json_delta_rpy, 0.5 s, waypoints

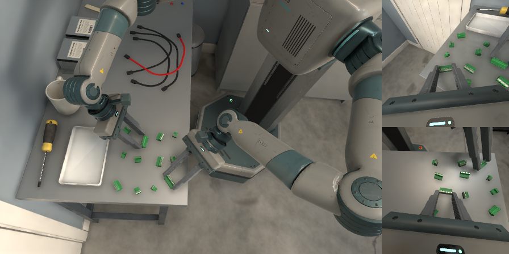R 680 -10 19, -35 35 -87, 71 71 0, 40. L 662 162 19, 73 2 -68, 2 -100 0, 40. Camera 813 316 784, -35 -32 -88, -82 57 12

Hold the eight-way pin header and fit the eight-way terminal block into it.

{"right": {"position": {"x": 15.4, "y": -8.6, "z": 27.2}, "rotation": {"roll": 0.3, "pitch": -0.4, "yaw": 4.1}, "grip": 0.24}, "left": {"position": {"x": 0.4, "y": -26.8, "z": 28.6}, "rotation": {"roll": -0.1, "pitch": 0.0, "yaw": -6.7}, "grip": 0.00}}
